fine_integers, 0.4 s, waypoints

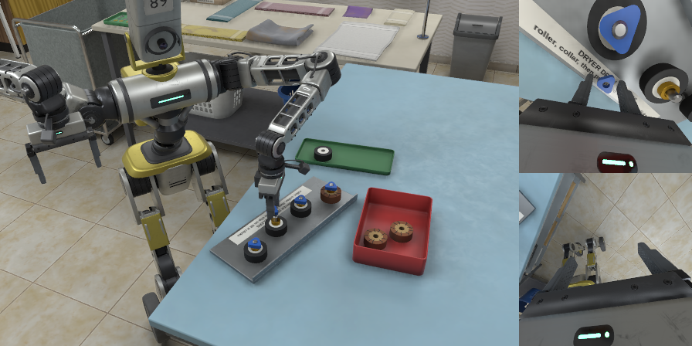R 345 -312 281, 0 0 -100, 0 -100 0, 110. L 421 154 25, 0 0 -100, 75 -66 0, 44. Base. Camera 1339 -310 891, -73 34 -59, 45 89 -5
34504,-31220,28135,-31413,-8,1,11000,42057,15357,2518,28618,12912,38,4359,0,0,0

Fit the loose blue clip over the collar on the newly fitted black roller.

34490,-31229,28156,-31412,-8,2,11000,42064,15352,3067,28619,12917,34,1690,-10,-10,-3
